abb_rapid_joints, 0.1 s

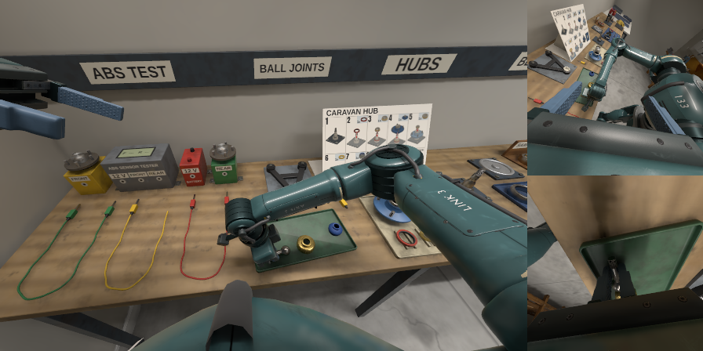R joints 78 12 -108 101 -107 94 -5, 362 -67 20, 4 -37 -93, 99 14 -1, 13. L joints 55 51 -10 113 -50 89 -8, 354 173 438, -5 -91 -40, -95 -8 30, 110. Torso joints 442. Base. Camera 113 -10 537, 74 -9 -66, -12 -99 0
T_ROB_R: MoveAbsJ [78.4,12.2,-108.1,101.0,-106.9,94.0,-4.7], vmax, fine, tool0;
T_ROB_R: g_MoveTo 13.4;
T_ROB_L: MoveAbsJ [54.7,51.5,-9.7,112.7,-50.3,89.1,-7.9], vmax, fine, tool0;
T_ROB_L: g_MoveTo 110.0;
Set_torso [441.7];
Set_base [0.0,0.0,0.0];

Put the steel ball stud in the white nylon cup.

T_ROB_R: MoveAbsJ [78.8,13.2,-104.2,98.2,-99.2,96.4,-5.4], vmax, fine, tool0;
T_ROB_R: g_MoveTo 0.0;
Set_base [-0.1,0.0,0.0];
